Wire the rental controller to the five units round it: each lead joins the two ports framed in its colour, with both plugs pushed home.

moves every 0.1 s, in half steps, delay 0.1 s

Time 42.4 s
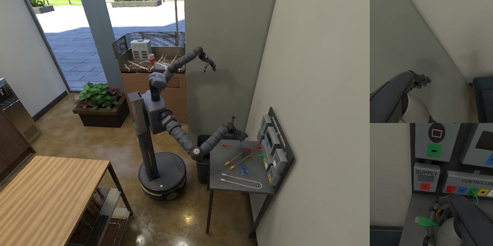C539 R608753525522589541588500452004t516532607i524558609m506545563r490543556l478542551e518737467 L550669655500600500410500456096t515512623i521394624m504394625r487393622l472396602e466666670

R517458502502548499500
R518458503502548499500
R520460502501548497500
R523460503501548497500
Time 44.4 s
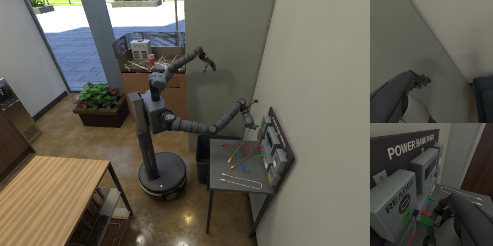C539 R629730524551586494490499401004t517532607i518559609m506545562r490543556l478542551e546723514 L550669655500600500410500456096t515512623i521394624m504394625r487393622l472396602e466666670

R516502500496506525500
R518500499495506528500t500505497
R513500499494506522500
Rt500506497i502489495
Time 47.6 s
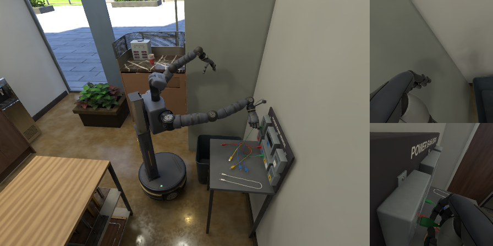C539 R635730522537592485480492402004t515533607i518559609m506545562r490543556l478542551e547709534 L550669655500600500410500456096t515512623i521394624m504394625r487393622l472396602e466666670

R500498500t502510495i503486492
Rt502511494
hold
hold
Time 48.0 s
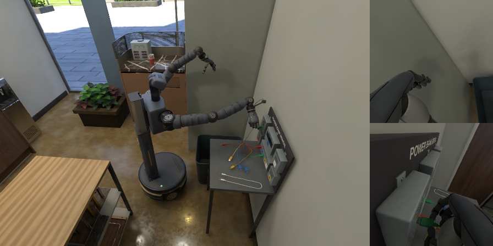C539 R635730522537592485480492402004t515533607i518559609m506545562r490543556l478542551e547708534 L550669655500600500410500456096t515512623i521394624m504394625r487393622l472396602e466666670

Ri503485491
R502498499497502490500
R501498502493502476500
R503500501491504464500
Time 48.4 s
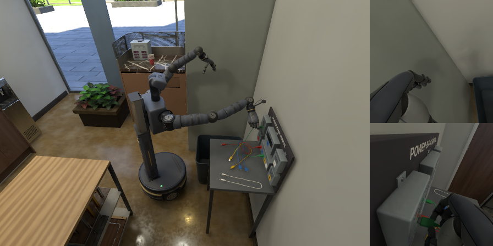C539 R635730522541590483479491403004t514533607i518559609m506545562r490543556l478542551e547714529 L550669655500600500410500456096t515512623i521394624m504394625r487393622l472396602e466666670

R503500501491502448500
R501498502491500433500
R500500500492498426500
R502502499494498425500
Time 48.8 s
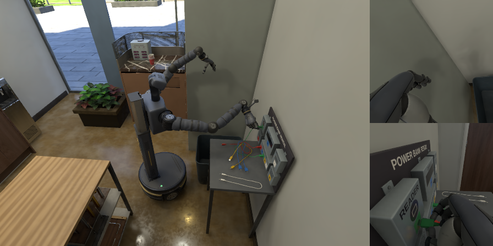C539 R636729523573565478475495403004t514533607i518559610m506545562r490543556l478542551e545730515 L550669655500600500410500456096t515512623i521394624m504394625r487393622l472396602e466666670

R502502499496500429500t504512494i503485491
R502500499497500435500
R502496499498500457500e488532491
R502496499
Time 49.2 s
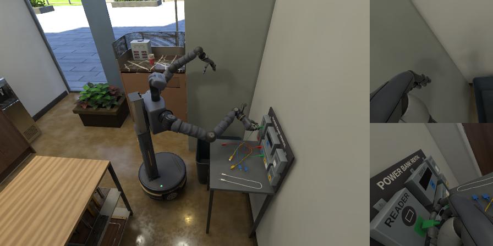C539 R637729523594524477475504403004t514533607i521559610m506545562r490543556l478542551e541740509 L550669655500600500410500456096t515512623i521394624m504394625r487393622l472396602e466666670

hold
hold
R506492499505500497500t505515492i501482489m500500501
R511492496509500495500t506523485i503475481m500500502r500500501l500500501e502504511
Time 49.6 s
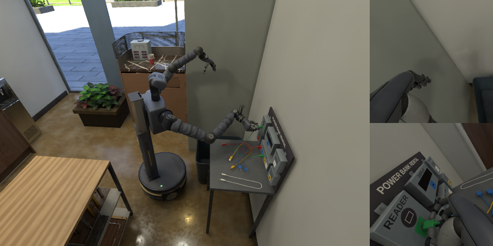C539 R637728523595521477476505403004t514533607i521559610m506545562r490543556l478542551e541740509 L550669655500600500410500456096t515512623i521394624m504394625r487393622l472396602e466666670

R518494494507500496500t507527482i505472477e502506515
R523498496t508527481i506471476m500500501r499500500e502504520
R529500495i507471476r500500499l500500499
R529502495
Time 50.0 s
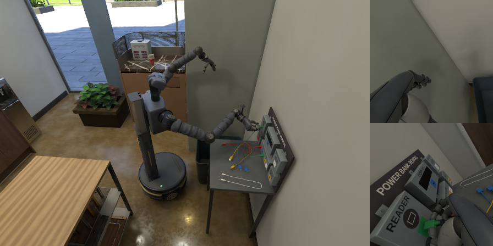C539 R639728522595521478476509403004t513534606i518560610m506545562r490543557l478542552e541741512 L550669655500600500410500456096t515512623i521394624m504394625r487393622l472396602e466666670

R530502492
hold
hold
hold
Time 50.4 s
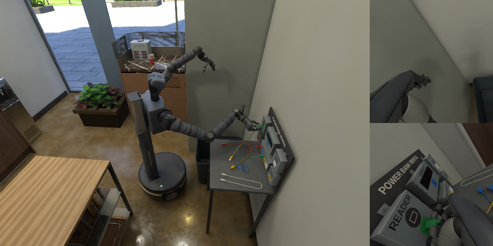C539 R640727523595520478476509403003t512535605i518562609m506545562r490543556l478542551e541741513 L549669655500600500410500456096t515512623i521394624m504394625r487393622l472396602e466666670

hold
R513504495t508522487i506471481
R501504497t507518491i505475485m501500500r500501499
R499504498t506514493i504478488e497512502
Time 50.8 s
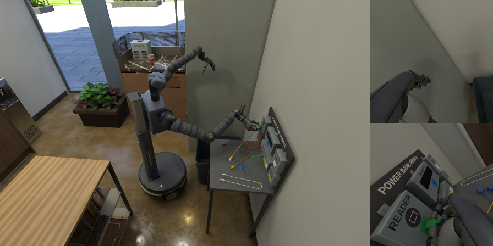C539 R639728523595520478476509403004t513534606i518561610m507545562r490543556l478542551e541742512 L550669655500600500410500456096t515512623i521394624m504394625r487393622l472396602e466666670

R500504500t506513494i503481489e496516509
Rt505512494i503483490m499500501
Rt505511495i503484491
Rt505510495i503485491r499500500
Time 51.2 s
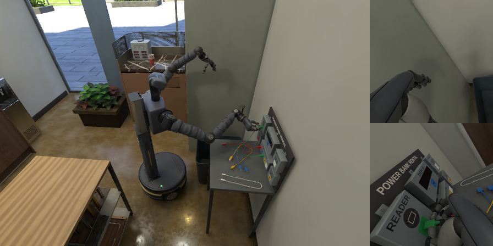C539 R639728522595520478476509403004t514533607i518560611m506545562r490544555l478542551e541744513 L550669655500600500410500456096t515512623i521394624m504394625r487393622l472396602e466666670

hold
Rt504509495i503486492
Rt504505498i502492494m500499503r500499502l501499501
Rt503496499i500503496m500499506r501498506l501498505
Rt502491500i499511497m500498509r500499506l500499506
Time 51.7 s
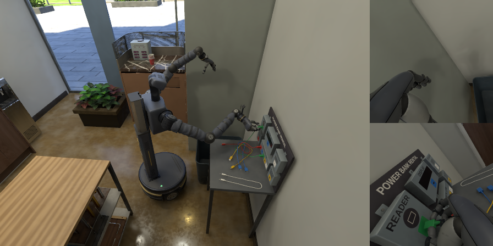C539 R639728522595520478476509403005t516532606i518561609m506544564r490542558l478541552e541744513 L550669655500600500410500456096t515512623i521394624m504394625r487393622l472396602e466666670

Rt501490501i498512498m500500507r500498508l501499507
Rt500493501i499509500m500500509
Ri499503500m500501510l501499503
Rm500502510
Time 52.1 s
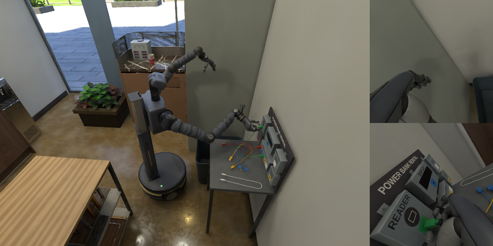C539 R639728523595520478476509403020t517523607i517572607m506542572r490540566l479539559e541744513 L550669656500600500410500456096t515512623i521394624m504394625r487393622l472396602e466666670

R501502497i500499500m500503509
R479498503500498500500e490522494
R456496507501492502500m499502505e480542489
R451496503501478506500m499501502e469548467
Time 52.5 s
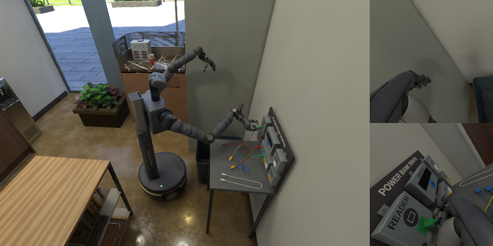C539 R634727525596521480478509403021t517522607i517572607m506545580r490540566l479539560e539748512 L551670655500600500410500456096t515512623i521394624m504394625r487393622l472396602e466666670

R458494499501462509500m500499496
R460498498500446512500m500499495
R455504498498434513500m500499496
R455508498496430514500e436492373
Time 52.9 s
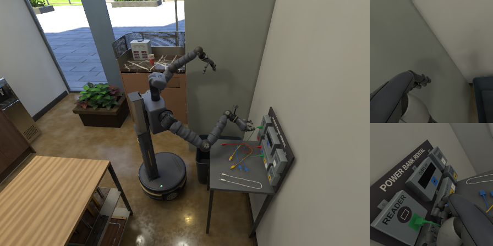C539 R625727526594529516514509401021t517522607i517572607m506544575r490540566l479539560e529754494 L550669655500600500410500456096t515512623i521394624m504394625r487393622l472396602e466666670

R455510498493428516500m500500499
R458514499491428517500
R461518500490428515500
R462522499489430513500
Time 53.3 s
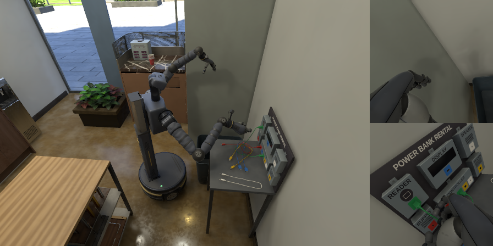C539 R615731527571541558561507421021t517522607i517572607m506544575r490540566l479539560e514745468 L550669655500600500410500456096t515512623i521394624m504394625r487393622l472396602e466666670

R465522499488432511500e434426422
R469522499489432509500e452452454
R474524499488434507500e471468473
R476526498487436505500e485480486
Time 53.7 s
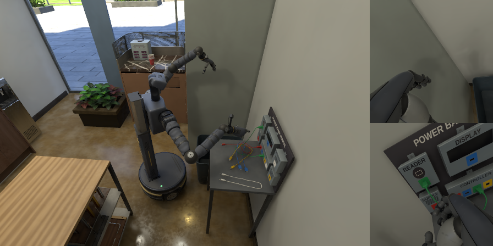C539 R606736528532551580591507459021t517522607i517572607m506544575r490540566l479539560e504734457 L550669655500600500410500456096t515512623i521394624m504394625r487393622l472396602e466666670

R477528500486436504500e503486498
R475530501484434500500e517500509
R473530502485430497500e531514521
R472532504486428496500e544530537
